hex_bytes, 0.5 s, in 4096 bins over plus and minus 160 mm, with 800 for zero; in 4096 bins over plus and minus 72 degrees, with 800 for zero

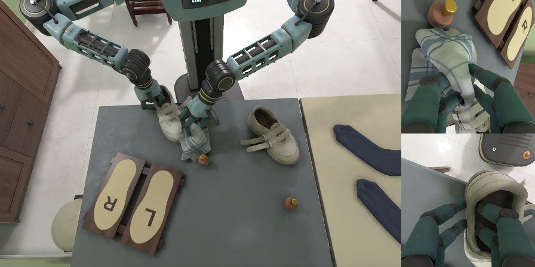R -220 741 443, 0 100 1, 93 0 38, 0, tips 19 -7 130, 19 9 130, -19 6 131, -19 -8 130. L -83 707 320, -48 80 -36, -77 -58 -26, 0, tips 19 5 132, 19 -10 132, -19 -4 131, -19 9 133. Base. Camera 795, -6 92 39, 100 6 0

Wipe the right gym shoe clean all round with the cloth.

80D8AB6307F77FC9A7FFF8008008008008007F38008008008008008005915B11EC81F8123F5FFF800800800800800800800800800800800800800800800
